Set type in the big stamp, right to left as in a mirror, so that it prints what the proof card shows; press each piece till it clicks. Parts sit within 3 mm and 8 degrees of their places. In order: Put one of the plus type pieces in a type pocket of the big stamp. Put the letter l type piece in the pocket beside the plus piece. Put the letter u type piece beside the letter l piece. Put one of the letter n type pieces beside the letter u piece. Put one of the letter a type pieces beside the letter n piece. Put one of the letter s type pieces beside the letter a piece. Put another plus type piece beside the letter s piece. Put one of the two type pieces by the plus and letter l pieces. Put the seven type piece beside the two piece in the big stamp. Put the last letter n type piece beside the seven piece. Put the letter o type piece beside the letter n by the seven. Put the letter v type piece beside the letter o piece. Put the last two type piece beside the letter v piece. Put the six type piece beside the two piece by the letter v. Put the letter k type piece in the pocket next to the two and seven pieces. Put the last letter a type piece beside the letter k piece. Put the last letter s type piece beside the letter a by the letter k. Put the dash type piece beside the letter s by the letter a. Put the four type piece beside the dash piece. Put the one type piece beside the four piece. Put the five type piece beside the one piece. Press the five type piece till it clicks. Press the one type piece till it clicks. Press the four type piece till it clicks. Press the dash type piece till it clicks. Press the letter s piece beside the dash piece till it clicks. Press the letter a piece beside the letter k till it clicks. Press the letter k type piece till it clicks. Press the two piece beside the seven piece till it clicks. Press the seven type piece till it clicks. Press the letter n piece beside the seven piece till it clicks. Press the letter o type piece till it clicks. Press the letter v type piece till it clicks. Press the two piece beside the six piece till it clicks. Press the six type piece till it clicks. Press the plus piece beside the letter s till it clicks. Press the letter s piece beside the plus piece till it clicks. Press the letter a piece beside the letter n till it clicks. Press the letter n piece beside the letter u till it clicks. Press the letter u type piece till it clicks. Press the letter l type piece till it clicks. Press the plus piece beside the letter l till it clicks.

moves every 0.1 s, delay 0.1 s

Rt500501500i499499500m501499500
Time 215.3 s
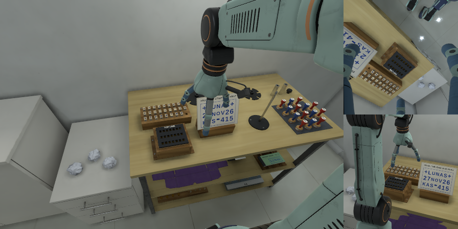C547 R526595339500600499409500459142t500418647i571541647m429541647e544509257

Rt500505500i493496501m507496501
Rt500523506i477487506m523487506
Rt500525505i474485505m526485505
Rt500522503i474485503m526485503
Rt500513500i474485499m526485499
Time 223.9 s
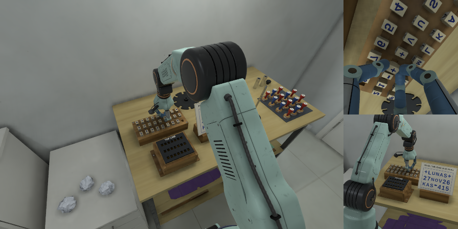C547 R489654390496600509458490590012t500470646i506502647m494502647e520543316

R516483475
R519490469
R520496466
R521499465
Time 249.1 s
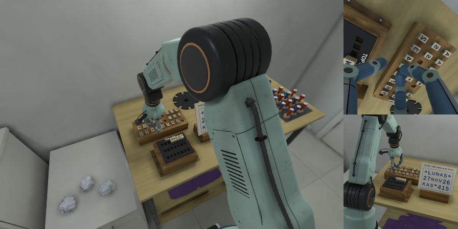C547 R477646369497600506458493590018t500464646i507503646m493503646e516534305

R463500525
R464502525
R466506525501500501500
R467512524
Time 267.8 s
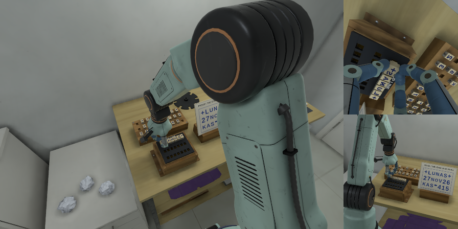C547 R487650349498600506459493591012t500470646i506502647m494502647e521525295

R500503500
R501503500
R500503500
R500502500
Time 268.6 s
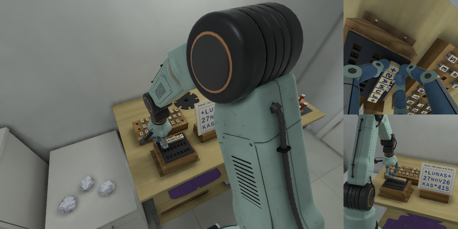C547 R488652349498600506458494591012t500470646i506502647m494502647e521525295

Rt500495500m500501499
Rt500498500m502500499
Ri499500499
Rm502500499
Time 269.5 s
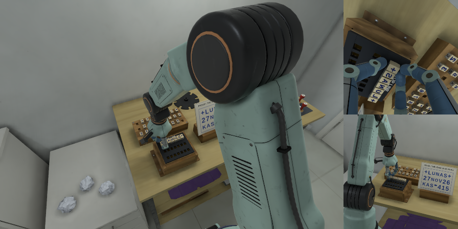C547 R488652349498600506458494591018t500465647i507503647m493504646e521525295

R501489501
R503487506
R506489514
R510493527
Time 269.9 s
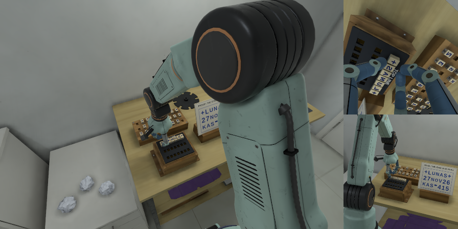C547 R488647351498600506458494591018t500464647i507503647m493504646e522524294

R515498537
R517500541501500500500
R516500541
R516500540501500501500
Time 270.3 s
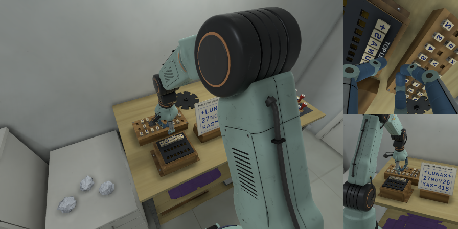C547 R495646367498600507458493591018t500465647i507503647m493504646e524528300

R517500541
R517500541
R516501541
R516506540
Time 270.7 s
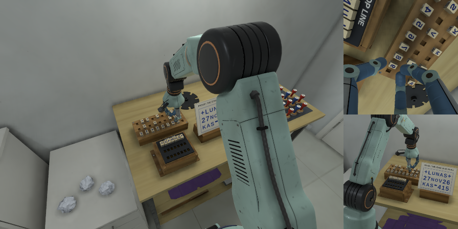C547 R502646388497600507458493590018t500465647i507503647m493504646e526537313

R515512537501501500500
R511519527
R507524517501500501500
R503522508
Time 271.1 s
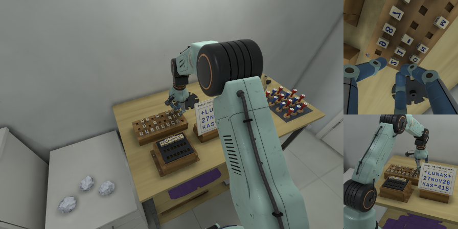C547 R507653399497600507459492591018t500465647i507503647m493504646e528545321

R501517502
R500510500501500500500
R500507499
hold
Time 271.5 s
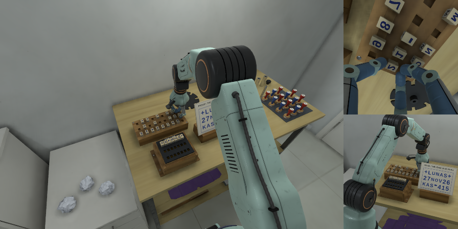C547 R508660401496600508459491591018t500465647i507503647m493504646e528550324

R500501500
hold
hold
hold
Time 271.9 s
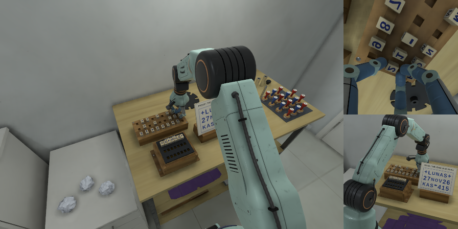C547 R508660401496600508459491591018t500465647i507503647m493504646e528550324

R500500498t500506500i497499500m504498500
R501500497500499500500
Rt500506500
R500500500t500502500m503499499
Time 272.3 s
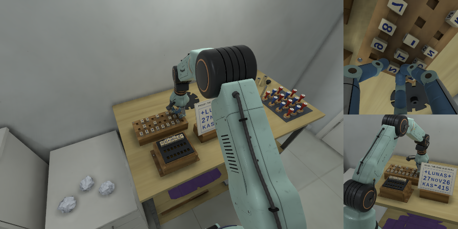C547 R508660400496600508458491590015t500469647i507503648m494503648e528550324

Rt500505498i493497496m507497496
Rt500508497i489494493m511494493
R500498500t500510496i487493491m513493491
R500495500t500509497i487493492
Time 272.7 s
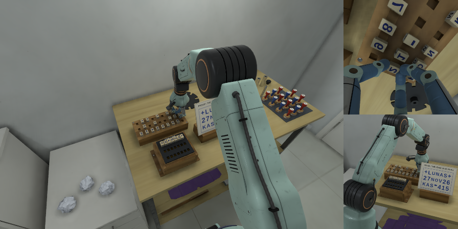C547 R508660400496600508458491590012t500471646i506503647m494503647e528550324

R500490500t500509497m513493492
R500485499
R501477494
R501473486
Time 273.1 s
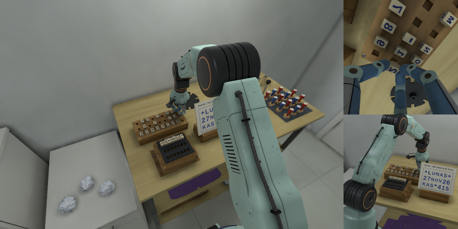C547 R508654399496600508458491590012t500471646i506502647m495502647e528548322

R502477473
R503483461
R504491455
R504497452499501499500
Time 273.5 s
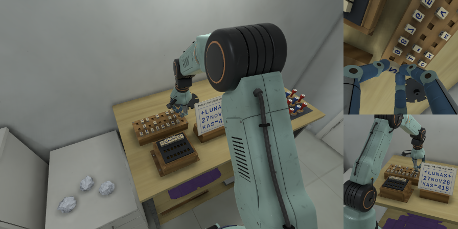C547 R509645386496600509458490590012t500471646i506502647m495502647e530536313

R504500452
R504500452499500500500
R504500452
R504501454
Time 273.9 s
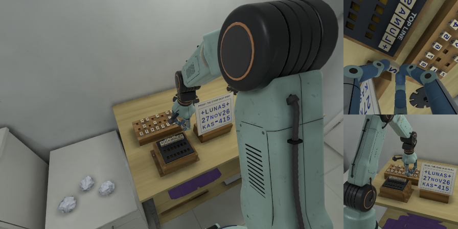C547 R511645365496600508459491591012t500471646i506502647m495502647e531525299

R503506465
R502511478498500500500
R501511490
R500507498
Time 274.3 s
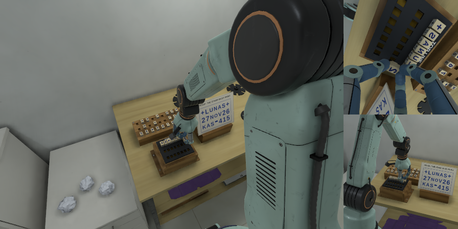C547 R512648351496600507459492591012t500471646i506502647m495502647e533520292

R500503500
R500501500
hold
hold
R500502501
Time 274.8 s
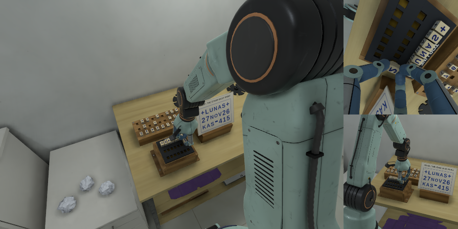C547 R513650351496600507459493591012t500471646i506502647m495502647e532521293

R500504501499500499500
R501504500
R500504500
R500503500
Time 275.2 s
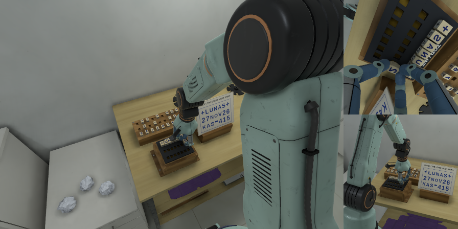C547 R513651351497600506458494591012t500471646i506502647m495502647e532522294

R500503500
hold
hold
hold
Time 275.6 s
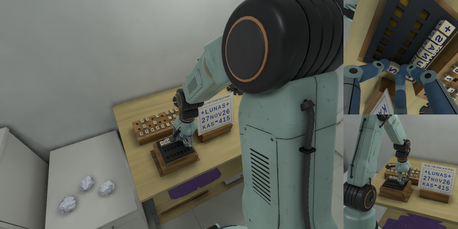C547 R513652351497600506458494591012t500471646i506502647m495502647e531522295

Rt500494500i500501500m499501500
Rt500495500
Rt500495500
Rt500497500m501501499
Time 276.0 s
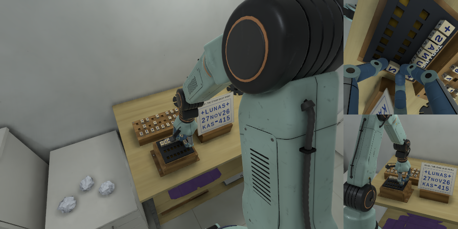C547 R513652351497600506458494591017t500466646i507503647m493503647e531522295

Rt500499500i499501499
hold
Ri499500499m502500499
hold
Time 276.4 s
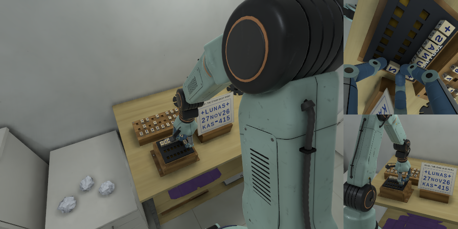C547 R513652351497600506458494591018t500465646i507503647m493503647e531522295

Ri498500499
hold
hold
R500494500
R499489501
